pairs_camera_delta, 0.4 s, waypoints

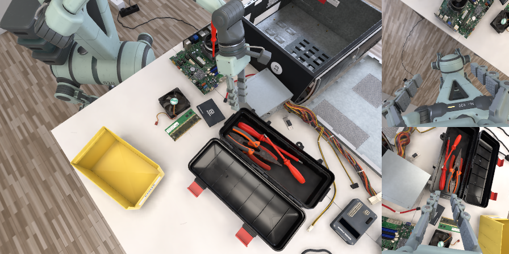R 142 -79 655, 24 70 67, -64 64 -44, 29. L -144 -563 710, 5 38 92, -9 92 -37, 116. Camera 764, -5 -38 -92

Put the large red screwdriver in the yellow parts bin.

R: position x=+12 y=+18 z=+23 rotation rx=+0.1 ry=+0.1 rz=-0.3 | L: position x=+0 y=+0 z=+0 rotation rx=+0.0 ry=-0.1 rz=+0.0
